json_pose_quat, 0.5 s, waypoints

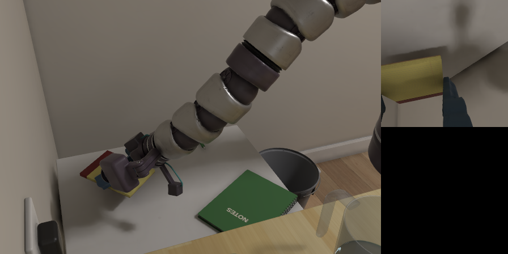R 831 -157 669, 57 -45 -69, 68 73 9, 103. Camera 878 534 1288, -29 -77 -57, -94 34 2
{"arm": {"position": [0.831, -0.157, 0.669], "rotation": [0.382, 0.352, 0.848, -0.107], "gripper": 0.103}}

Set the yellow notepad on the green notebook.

{"arm": {"position": [0.772, -0.128, 0.677], "rotation": [0.390, 0.252, 0.883, -0.062], "gripper": 0.090}}
